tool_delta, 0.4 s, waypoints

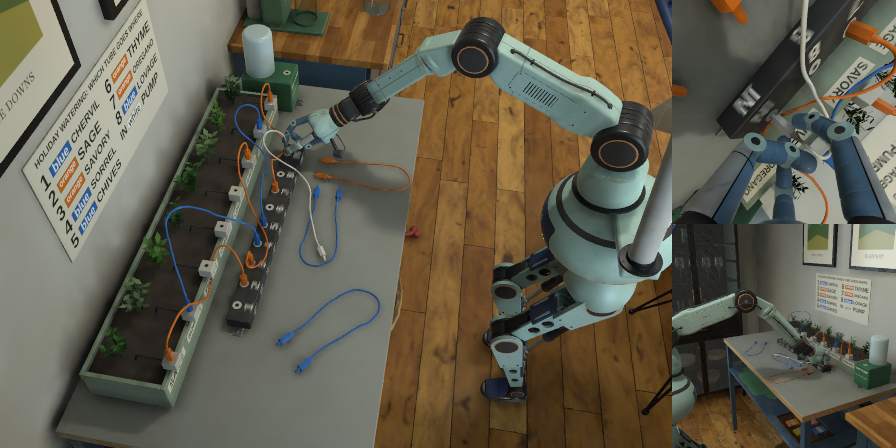R -119 1194 1258, -81 57 -13, -55 -82 -13, 27, tips 0 26 109, 17 9 147, -17 10 147. Base. Camera 2072, 0 77 64, 100 -1 0

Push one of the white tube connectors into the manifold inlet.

R499513496500500500499t500500500i500500500m500500500 B500500500
